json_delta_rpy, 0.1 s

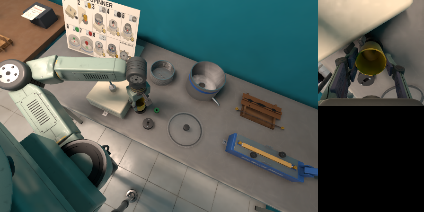R 529 107 69, 0 0 -100, 97 -24 0, 53. Base. Camera 322 -133 726, 35 22 -91, 65 -76 7

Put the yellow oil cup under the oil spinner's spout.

{"arm": {"position": {"x": 0.8, "y": 0.5, "z": -4.3}, "grip": 0.42}}
